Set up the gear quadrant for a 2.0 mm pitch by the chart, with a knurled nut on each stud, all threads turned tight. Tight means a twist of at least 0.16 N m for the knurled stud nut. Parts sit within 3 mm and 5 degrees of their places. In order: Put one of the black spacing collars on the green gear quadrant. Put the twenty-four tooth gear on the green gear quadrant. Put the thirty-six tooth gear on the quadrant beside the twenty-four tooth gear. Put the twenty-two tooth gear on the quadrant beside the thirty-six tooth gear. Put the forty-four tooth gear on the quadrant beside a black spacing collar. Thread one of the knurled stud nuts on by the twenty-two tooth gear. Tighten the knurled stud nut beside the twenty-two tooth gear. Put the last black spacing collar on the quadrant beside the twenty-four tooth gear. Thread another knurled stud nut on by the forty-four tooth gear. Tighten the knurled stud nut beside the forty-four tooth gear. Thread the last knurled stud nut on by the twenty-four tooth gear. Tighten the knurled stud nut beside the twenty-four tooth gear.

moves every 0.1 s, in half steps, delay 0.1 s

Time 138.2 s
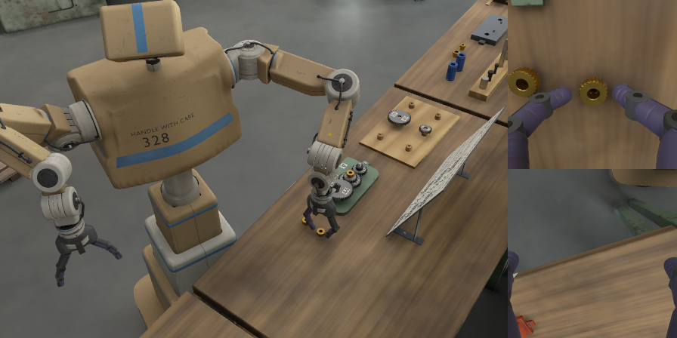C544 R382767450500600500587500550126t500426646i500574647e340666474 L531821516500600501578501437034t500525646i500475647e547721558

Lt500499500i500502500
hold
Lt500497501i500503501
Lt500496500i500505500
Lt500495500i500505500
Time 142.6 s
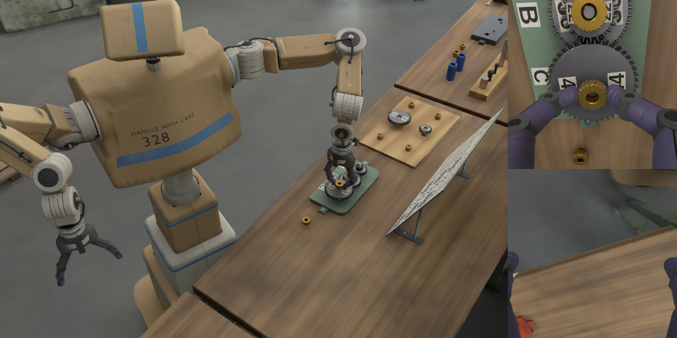C544 R382767451500600500587500550126t500426646i500574647e340666474 L549809553500600500578500437020t500519646i500482646e556714599

L499498502500592500500t500482493i500525489
L499498502500608500500t500481492i500526488
L499498502500608500500i500527488
L499498502500610500500e500494494
L499498502498612499500
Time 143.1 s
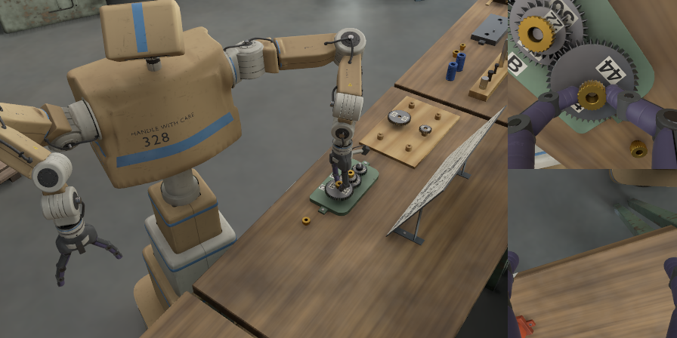C544 R382767451500600500587500550126t500426646i500574647e340666474 L549809553500600500515500401019t500518646i500482646e556714599

L499498502498610499500
L499498502501610498500
L499498502501612498500e502492494
L499498502500608500500
L499498502500604500500
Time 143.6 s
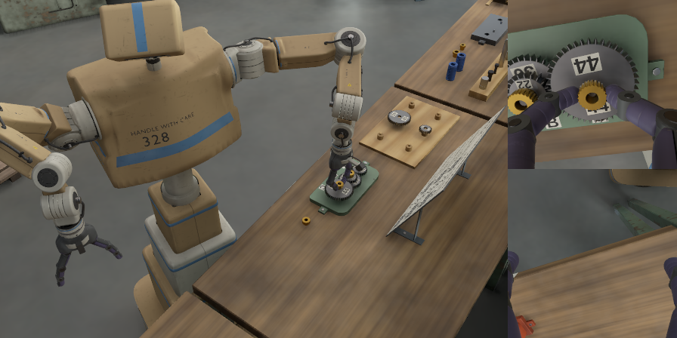C544 R382767451500600500587500550126t500426646i500574647e340666474 L549809553500600500422500438019t500518646i500483646e556713599

L499498502500590500500
L499498502500552500500
L499498502500518500500
hold
hold
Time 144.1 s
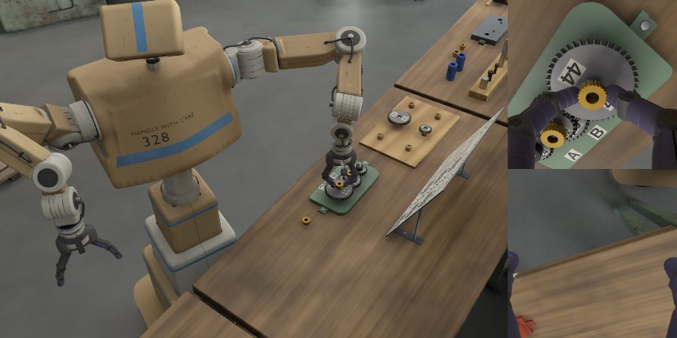C544 R382767451500600500587500550126t500426646i500574647e340666474 L549809553500600500400500498019t500518646i500483646e556713599

L499498502500500500500t500485494i500521492
L500498500500502500500t500495498i500507498
L500498500500504500500t500501500i500499500
Lt500503500i500497500
L499498502500492500500t500504500i500495500
L499498502500474500500t500506500i500493500
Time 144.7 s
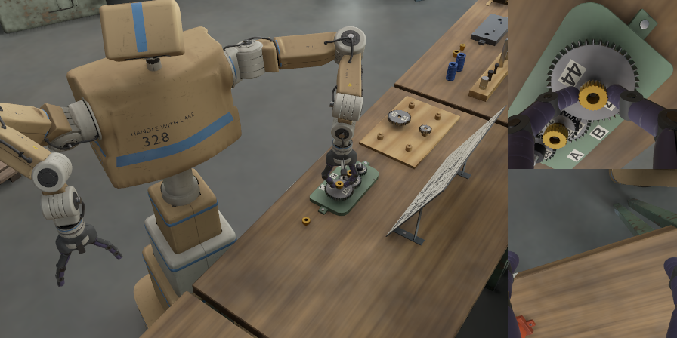C544 R382767451500600500587500550126t500426646i500574647e340666474 L549809553500600500400500499024t500521646i500481646e556713598

L497498501500440500500i500495500e501498498
L497498503500410500500t500502500
L497496501500396500500
L497496501500394500500
L497498501500394500500e501500498
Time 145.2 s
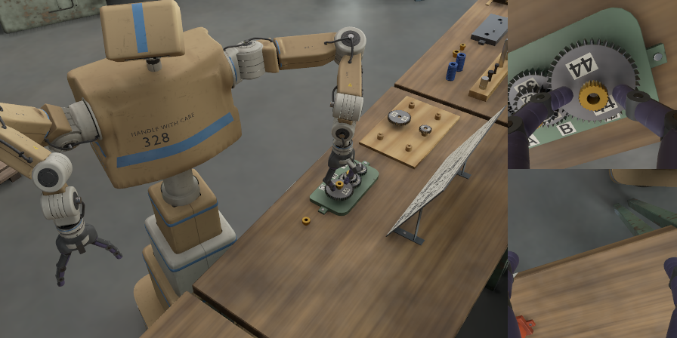C544 R382767451500600500587500550126t500426646i500574647e340666474 L549809553500600500414500449035t500526646i500475646e556713599

L499498502500394500500
L497498501501396498500
L497498501501392498500
L497496501500394500500
L497496501500394500500e501500498
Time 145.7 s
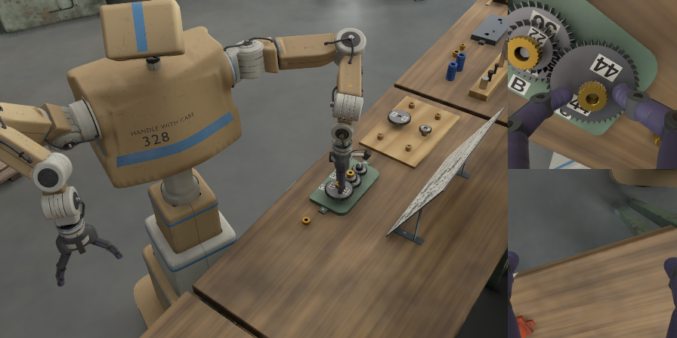C544 R382767451500600500587500550126t500426646i500574647e341665474 L549809553500600500507500400035t500526646i500475646e556714599

L497498501500396500500
L498498499500392500500
L499496502500394500500
L499496502500394500500e501498496
L497498501500394500500
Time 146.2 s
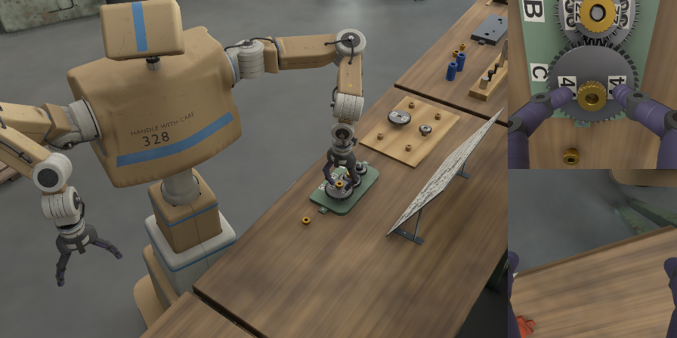C544 R382767451500600500587500550126t500426646i500574647e341665474 L549809553500600500589500454035t500526646i500475646e556715600

L498498499500394500500
L497498501500392500500
L497496501500394500500
L497496501500394500500
L499498502500392500500e502498494
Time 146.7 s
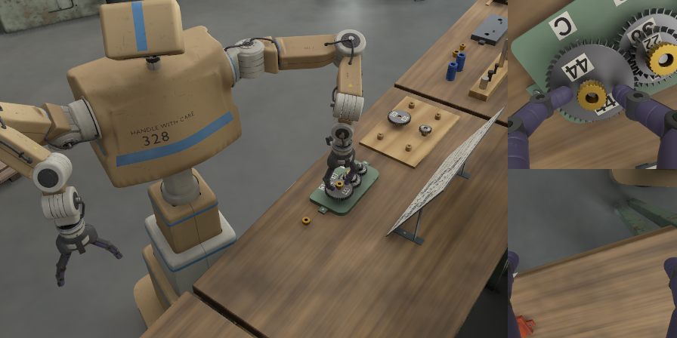C544 R382767451500600500587500550126t500426646i500574647e341665473 L549809553500600500587500550035t500526646i500475646e556716600

L499498502500392500500
L498496499500394500500
L497496501500392500500
L497498501500392500500
L499498502500394500500
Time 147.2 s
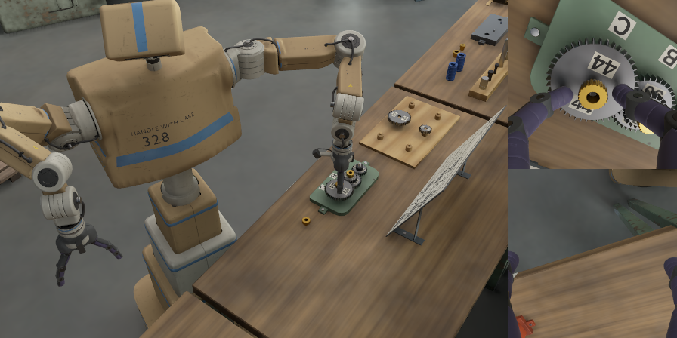C544 R382767451500600500587500550126t500426646i500574647e340665474 L549809553500600500513500599035t500526646i500475646e556717600

L499496502500394500500t500495500i500504500e501500498
L497496501500396500500
L497498501498402499500t500495500i500504500
L497498501498438499500t500495500i500504500
L499496502500476500500t500495500i500504500
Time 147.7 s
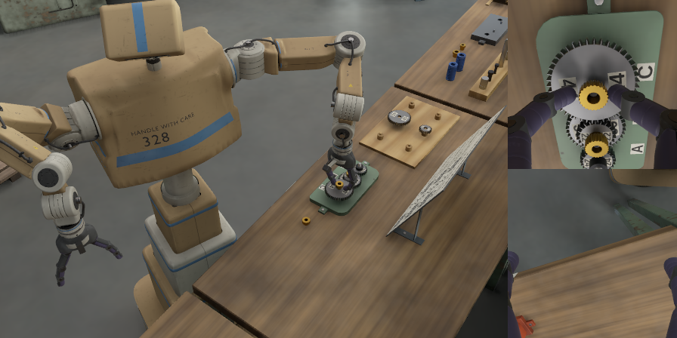C544 R382767451500600500587500550126t500426646i500574647e340666474 L549809553500600500418500557027t500521646i500478646e556718600

L499496502500494500500t500501500i500504500
Li500501500
Lt500491497i500509497
L497498501t500482494i500519492
L497498501500508500500t500478491i500527487
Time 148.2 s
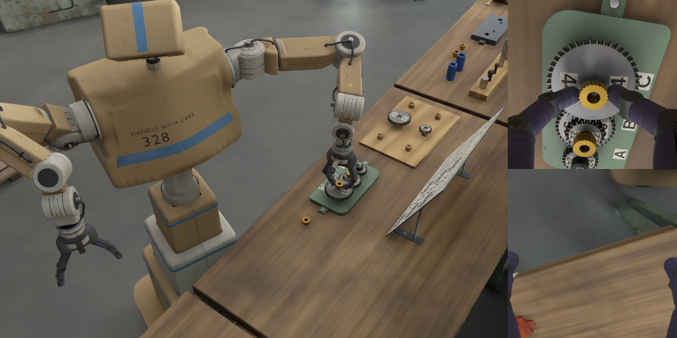C544 R382767451500600500587500550126t500426646i500574647e341666474 L549809553500600500412500548021t500520646i500482646e556718601

L498498499500546500500e501494490
L500498500500588500500i500527487
L500496500500608500500
L498496499500610500500
L498498499498612499500
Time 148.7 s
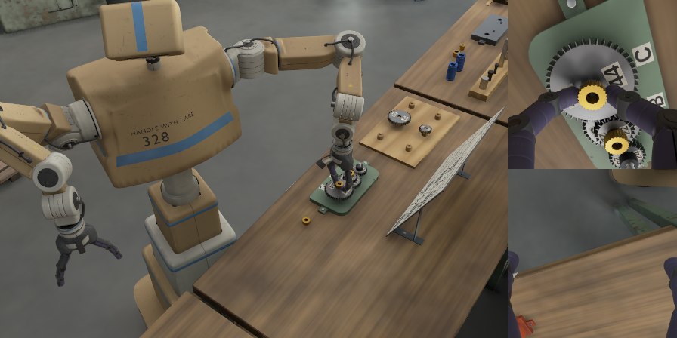C544 R382767451500600500587500550126t500426646i500574647e341665474 L549809553500600500460500592019t500518646i500483646e556717600

L497498501498608499500e502492494
L497496501500612500500
L498496499500610500500
L497498501500610500500
L497496501500610500500
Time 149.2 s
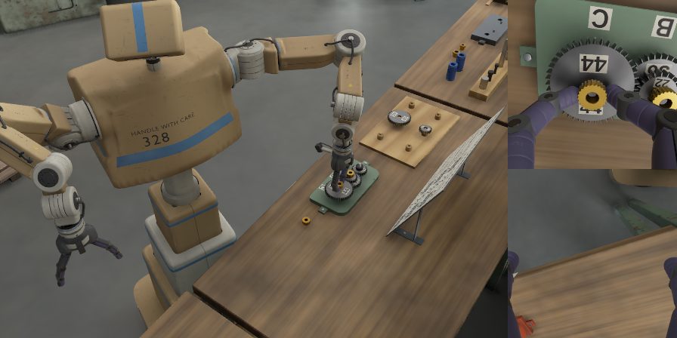C544 R382767451500600500587500550126t500426646i500574647e341666474 L549809553500600500559500581019t500518646i500482646e556716600

L497496501501610498500
L497498501498610499500
L499496502500612500500e502490494
L499496502500610500500
L499498502500608500500
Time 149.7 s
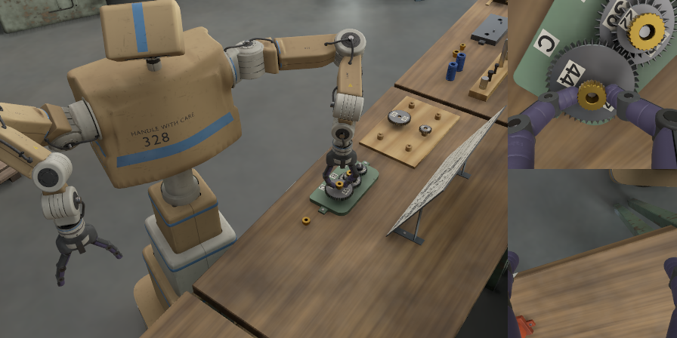C544 R382767451500600500587500550126t500426646i500574647e340666474 L549809553500600500600500490019t500518646i500482646e556715599

L499498502498610499500
L499496502499610497500
L499496502501610498500
L499498502500610500500e502492494
L499498502500610500500
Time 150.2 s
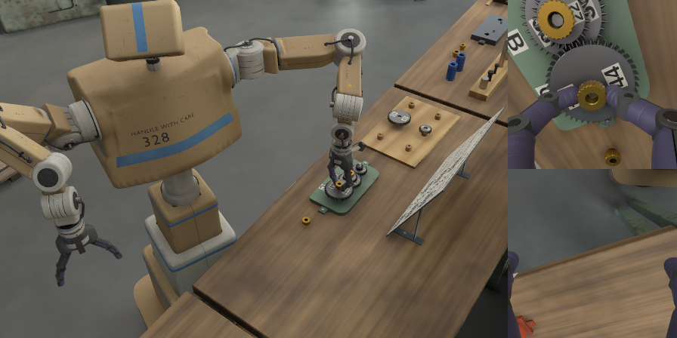C544 R382767451500600500587500550126t500426646i500574647e340666474 L549809553500600500542500409019t500518646i500482646e556715599

L499496502500610500500
L499496502500612500500
L499498502498608499500
L499498502498610499500e499492497
L499496502500610500500
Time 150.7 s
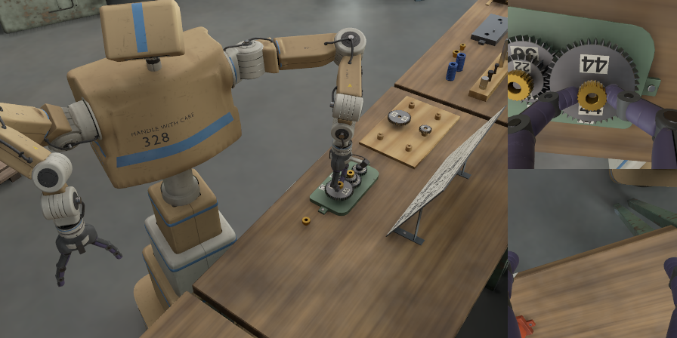C544 R382767451500600500587500550126t500426646i500574647e340666474 L549810553500600500443500418019t500518646i500482646e556714599

L500496500500610500500
L500498500500598500500
L500496500498582499500
L500496500498550499500
L500498500500516500500
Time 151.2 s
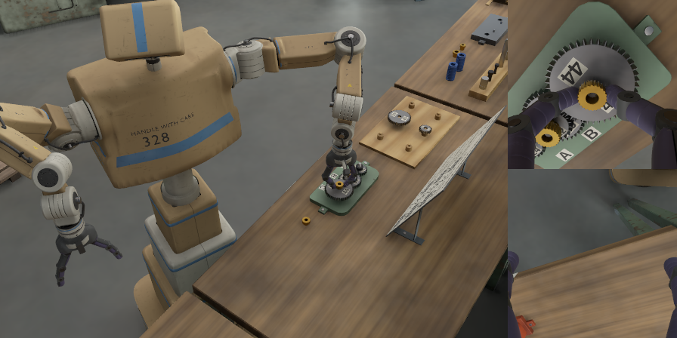C544 R382767451500600500587500550126t500426646i500574647e340666474 L549810553500600500400500492019t500518646i500482646e556713599

hold
L500496500
Lt500485494i500521492
L500496500498500499500t500495498i500507498
L500496500498502499500t500501500i500499500
L499498502500502500500t500503500i500497500
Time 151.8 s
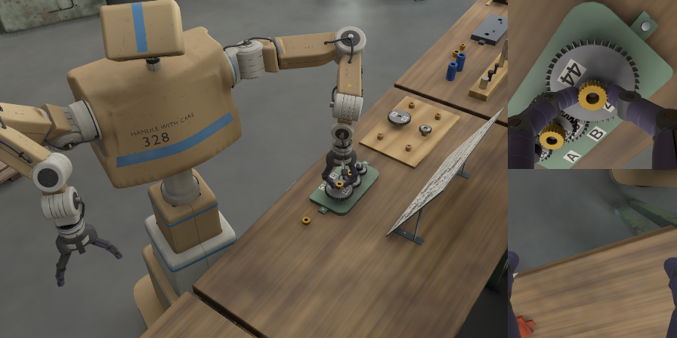C544 R382767451500600500587500550126t500426646i500574647e341666474 L549810553500600500400500496020t500519646i500482646e556713599

Lt500504500i500495500
L497498501500492500500t500506500i500493500
L497496501500474500500i500495501
L497496501500440500500t500502500e499496496
L497498503500410500500
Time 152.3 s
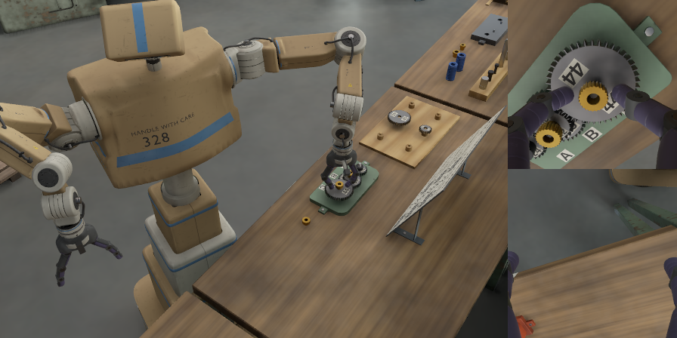C544 R382767451500600500587500550126t500426646i500574647e340666474 L549809553500600500402500483035t500526646i500475646e556713599

L499498502500396500500
L499498502500394500500
L497496501500394500500
L497496501500396500500
Re503500499 L497496501500396500500e500498494
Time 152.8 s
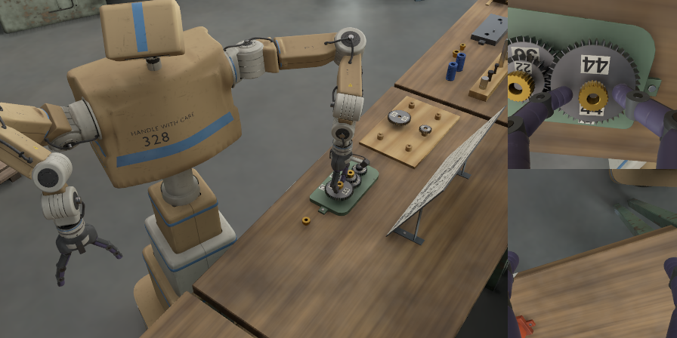C544 R382767451500600500587500550126t500426646i500574647e341665474 L549809553500600500459499409035t500526646i500475647e556714599

L497498501500392500500
L498498499500394500500
L497498501500394500500
L497496501502394501500
L497496501502392501500
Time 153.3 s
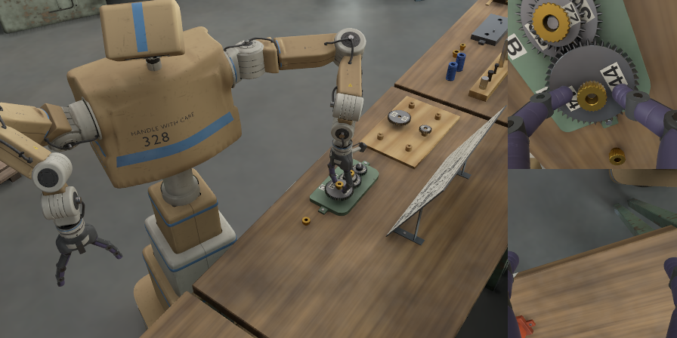C544 R382767451500600500587500550126t500426646i500574647e341665474 L549810553500600500556500417035t500526646i500475647e556715600

L497498501500392500500e502498494
L499498502500394500500
L497496501500396500500
L497498501500396500500
L497498501500394500500
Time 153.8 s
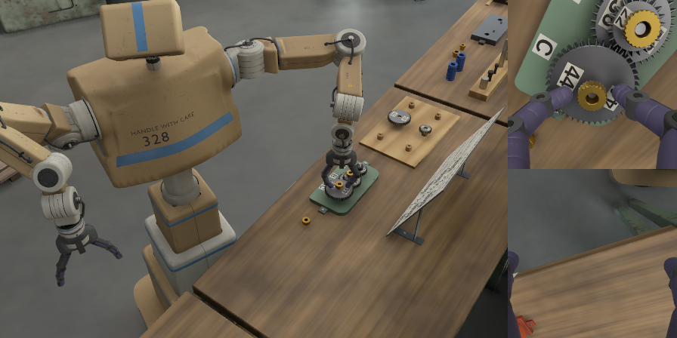C544 R382767451500600500587500550126t500426646i500574647e341665474 L549810553500600500600500503035t500526646i500475647e556715600

L499498502500394500500
L500496500500394500500e501498496
L497496501500392500500
L497496501500394500500
L499498502500394500500
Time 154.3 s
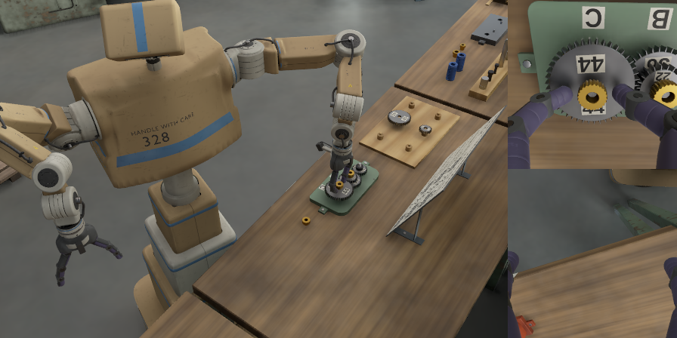C544 R382767451500600500587500550126t500426646i500574647e341665474 L549809553500600500551500586035t500526646i500475647e556716600

L499498502500392500500
L497498501500394500500e501498496
L497496501500394500500
L498496499500392500500t500495500i500506500
L499498502500394500500
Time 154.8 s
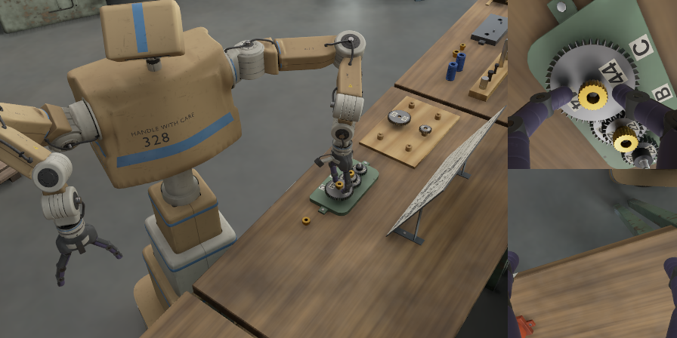C544 R382767451500600500587500550126t500426646i500574647e340666474 L549809553500600500453500588035t500526646i500475647e556717600

L499498502500400500500t500495500i500506500
L497496501498434499500t500495500i500506500
L497496501498478499500t500500499i500506500
L497498501500496500500t500499499i500502499
Lt500492497i500512495
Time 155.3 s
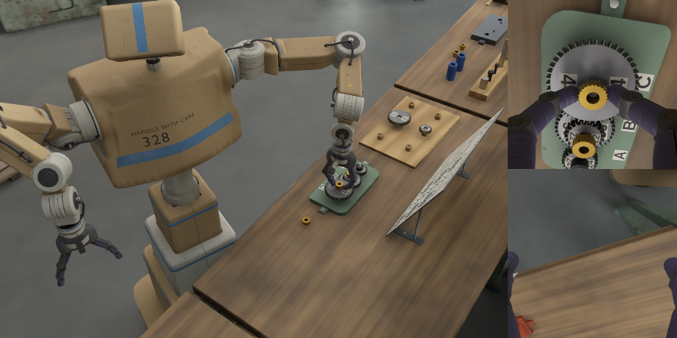C544 R382767451500600500587500550126t500426646i500574647e340666474 L549809553500600500412500547023t500521646i500482648e556718601

Lt500484494i500522490
L497496501t500480492i500528486
L497496501500508500500
L499496502500546500500e501492498
L499496502498588499500
L497496501500606500500
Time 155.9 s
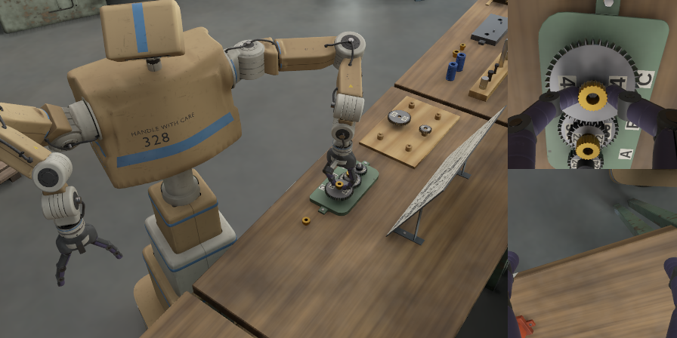C544 R382767451500600500587500550126t500426646i500574647e340666474 L549810553500600500420500560019t500519645i500483646e556717600

L497496501500608500500
L497496501500608500500
L497496501500612500500e501494492
L499496502500612500500
L499496502498610499500
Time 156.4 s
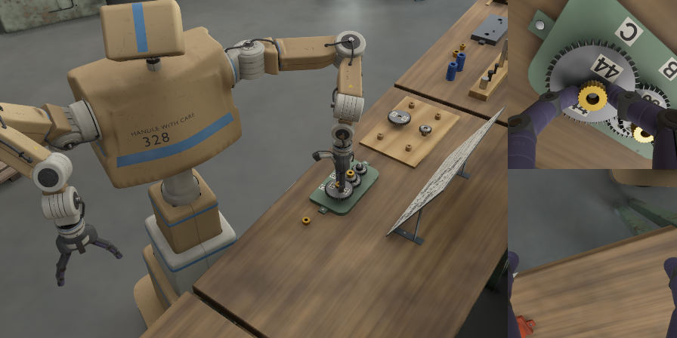C544 R382767451500600500587500550126t500426646i500574647e341665474 L549810553500600500499500600019t500518645i500483646e556717600

L497496501499610497500
L497496501501610498500e501496490
L499496502500610500500
L499496502500608500500
L499496502500612500500e502490494
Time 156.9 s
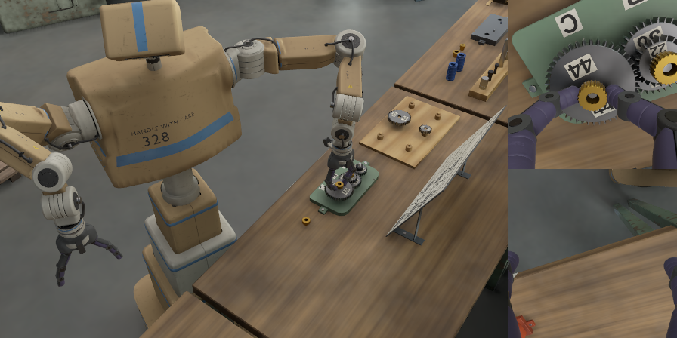C544 R382767451500600500587500550126t500426646i500574647e341665474 L549810553500600500591500542019t500518645i500483646e556716600

L499496502501612498500
L499496502501610498500
L499496502500608500500
L499496502500610500500
L499496502498610499500
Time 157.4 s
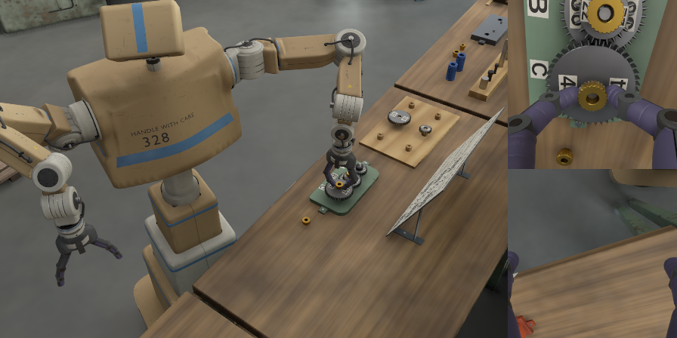C544 R382767451500600500587500550126t500426646i500574647e340666474 L549810553500600500582500442019t500518645i500483646e556715599

L499496502498612499500e501492498
L499496502500610500500
L499496502500610500500
L499496502500610500500
L499496502498610499500
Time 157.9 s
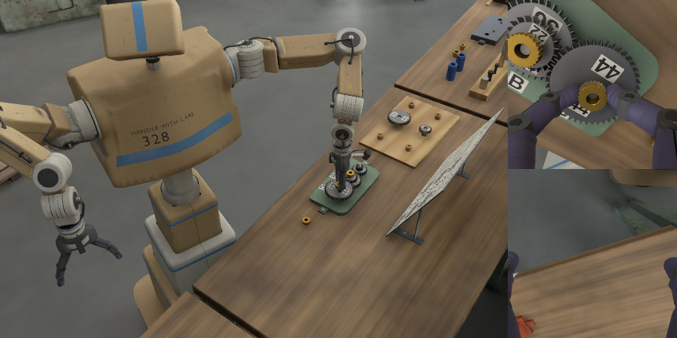C544 R382767450500600500587500550126t500426646i500574647e341665474 L549810553500600500491500400019t500518645i500483646e556714599

L499496502498610499500
L500496500501608498500e501490492
L500496500501606498500
L499496502500598500500
L499496502500584500500
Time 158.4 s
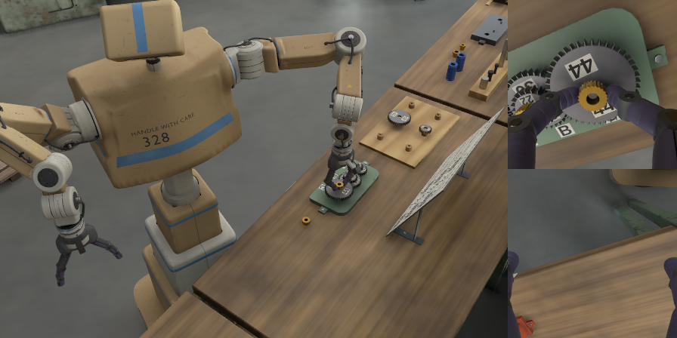C544 R382767451500600500587500550126t500426646i500574647e340666474 L549810553500600500410500457019t500518645i500483646e556713598

L499496502500550500500
L499496502500518500500
hold
hold
L498496499500500500500t500486495i500521491
L498496499500502500500t500495499i500508498
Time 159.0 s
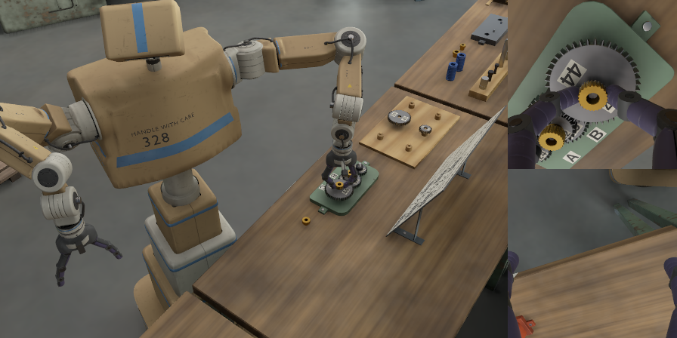C544 R382767451500600500587500550126t500426646i500574647e340666474 L549810553500600500400500496019t500518645i500483646e556713598

L497496501500504500500t500501500i500499500
Lt500503500i500497500
L497496501500492500500t500505499i500495499
L497498501500474500500t500506500i500493500
L499498502500442500500t500504500
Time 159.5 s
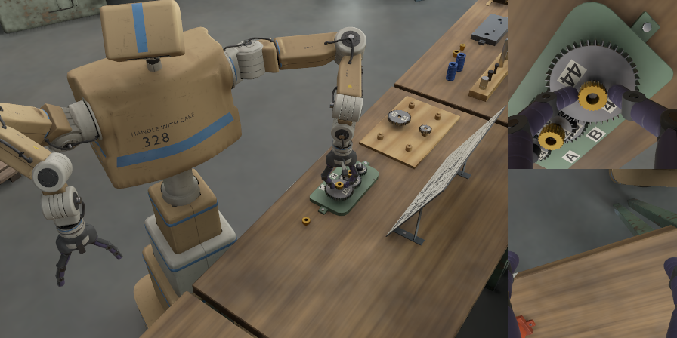C544 R382767451500600500587500550126t500426646i500574647e340666474 L549810553500600500400500495026t500522646i500480646e556713598

Re503498499 L499498502498410499500i500497500e501498498
L497498501500396500500i500499500
L497496501500396500500
L497496501500392500500
L497496501500394500500
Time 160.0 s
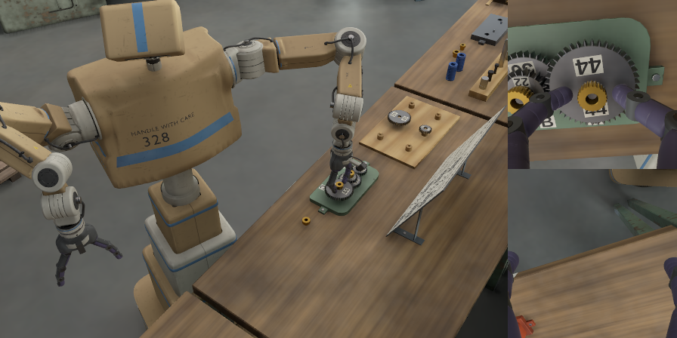C544 R382767451500600500587500550126t500426646i500574647e341665474 L549810553500600500434500425035t500526646i500475646e556713599

L497498501500392500500
Re503500499 L499498502500394500500e499500496
L499498502500394500500
L497496501500396500500
L497496501500394500500
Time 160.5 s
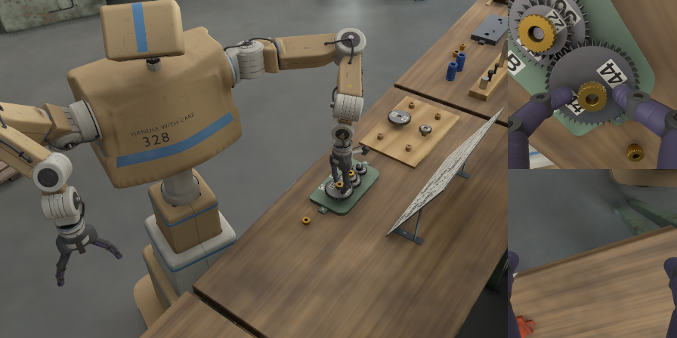C544 R382767451500600500587500550126t500426646i500574647e341665474 L549810553500600500538500407035t500526646i500475646e556714599

L497498501500392500500
L497498501502394501500e503498492
L497496501502392501500
L498496499500394500500
L497498501500396500500
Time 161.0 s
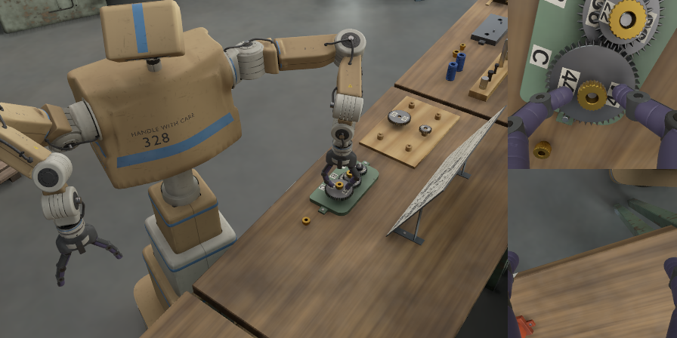C544 R382767451500600500587500550126t500426646i500574647e341666474 L549810553500600500599500484035t500526646i500475646e556715599

L497498501500394500500
L497498501500392500500
L499496502500392500500e501498498
L499496502500392500500
L498498499500394500500
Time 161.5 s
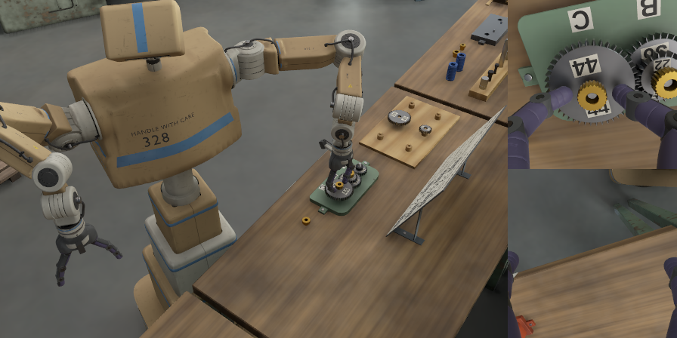C544 R382767451500600500587500550126t500426646i500574647e341665474 L549810553500600500573500568035t500526646i500475646e556716600

L497498501500392500500
L497496501500392500500
L499496502500394500500e501498498
L499498502500392500500
L497498501500392500500t500496500i500505500
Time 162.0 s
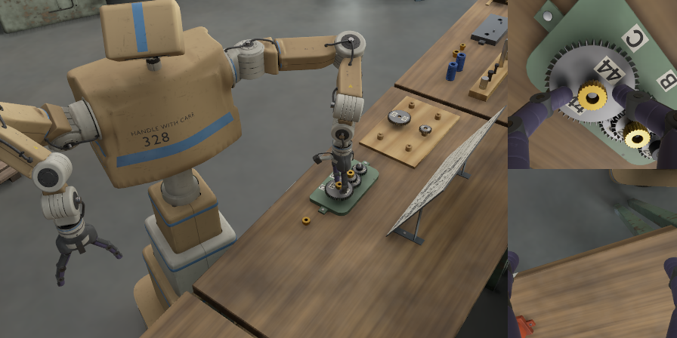C544 R382767451500600500587500550126t500426646i500574647e341665474 L549810553500600500472500596035t500526646i500475646e556717600

L497498501500394500500
L499496502498402499500t500496500
L499496502498438499500t500496500i500505500
L497498501500474500500t500496500i500505500
Lt500496500i500505500
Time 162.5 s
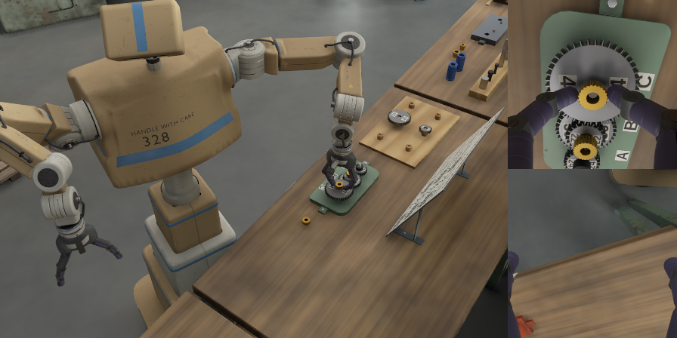C544 R382767451500600500587500550126t500426646i500574647e341665474 L549810553500600500412500548024t500521646i500480647e556718601

Lt500498499i500505498
Lt500491497i500515494
Lt500484493i500525488
L497496501500508500500t500478490i500532484
L497496501500546500500t500473486i500538477e501490496
L497496501500588500500t500472486i500539476
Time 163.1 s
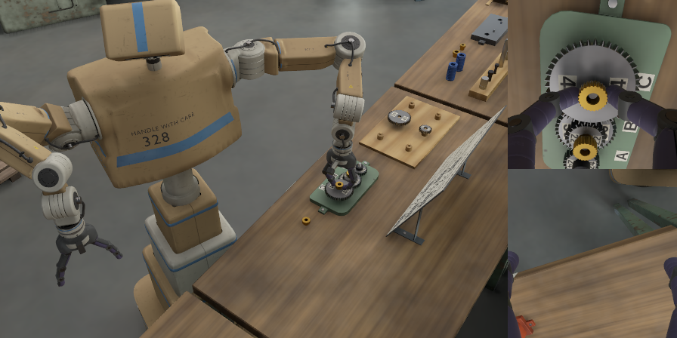C544 R382767451500600500587500550126t500426646i500574647e341665474 L549810553500600500415500553019t500519645i500483646e556718600

L497496501500608500500t500471485i500540475
L497496501500610500500
L497496501500608500500
L497496501500610500500
L497496501500610500500e501492496
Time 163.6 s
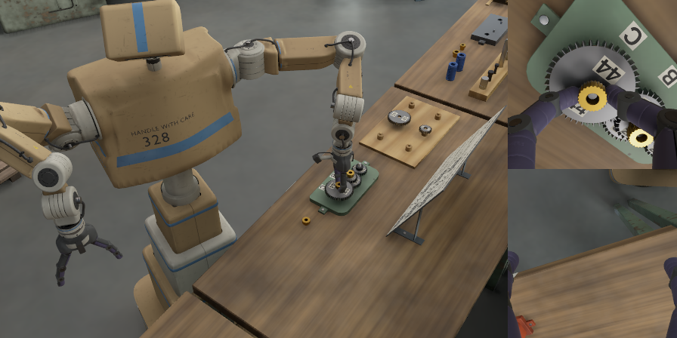C544 R382767451500600500587500550126t500426646i500574647e341665474 L549810553500600500499500600018t500518645i500483646e556717600

L497494501498612499500
L497494501500610500500
L497496501501608498500
L497496501501612498500
L497494501500612500500e501494492
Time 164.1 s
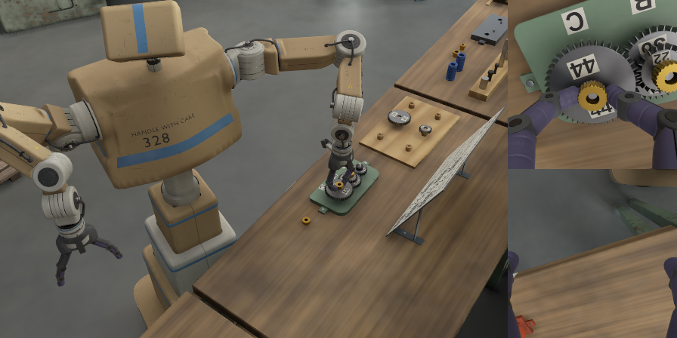C544 R382767451500600500587500550126t500426646i500574647e341666474 L549810553500600500586500551018t500518645i500483646e556716600

L497494501500610500500
L497496501500610500500
L497494501500610500500
L497494501498612499500e501494496
L497494501498610499500
